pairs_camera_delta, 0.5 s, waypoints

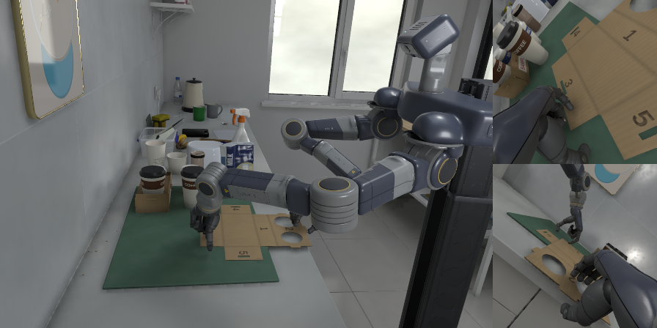R 179 194 1182, -56 82 14, -78 -47 -41, 47, tips 15 16 124, 21 78 125, 4 77 125, -12 78 122, -27 80 109. L -105 218 1051, -10 98 19, 17 20 -96, 41, tips 16 -8 118, 15 -85 118, 6 -44 74, -10 -40 66, -21 -39 59. Base. Camera 584, 6 -94 -33

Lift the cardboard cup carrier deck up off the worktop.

R: position x=-4 y=+1 z=+0 rotation rx=+0.0 ry=+0.0 rz=-0.1 grip=-1 thumb thumb_x=+0 thumb_y=+0 thumb_z=+0 index index_x=+0 index_y=+0 index_z=+1 middle middle_x=+0 middle_y=+0 middle_z=+0 ring ring_x=+0 ring_y=+0 ring_z=+0 little little_x=+0 little_y=+0 little_z=+0 | L: position x=+0 y=+4 z=+0 rotation rx=-0.2 ry=+0.0 rz=+0.0 grip=+1 thumb thumb_x=-1 thumb_y=+0 thumb_z=+0 index index_x=+0 index_y=-1 index_z=+0 middle middle_x=+0 middle_y=+0 middle_z=+0 ring ring_x=+0 ring_y=+0 ring_z=+0 little little_x=+0 little_y=+0 little_z=+0 | base forward=+0 left=+0 turn_left=+0.0
